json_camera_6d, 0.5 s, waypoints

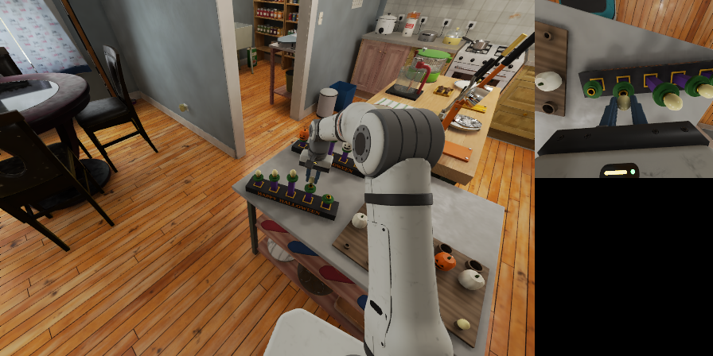R 177 5 826, 1 71 71, -92 -28 29, 22. Base. Camera 745, 0 -71 -71
{"arm": {"position": [0.177, 0.005, 0.826], "rotation": [-0.399, 0.649, -0.648, -0.917, -0.277, 0.286], "gripper": 0.022}, "base": [0.000, 0.000, 0.000]}

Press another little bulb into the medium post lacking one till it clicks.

{"arm": {"position": [0.177, 0.023, 0.844], "rotation": [-0.399, 0.649, -0.648, -0.917, -0.277, 0.287], "gripper": 0.000}, "base": [0.000, 0.000, 0.000]}
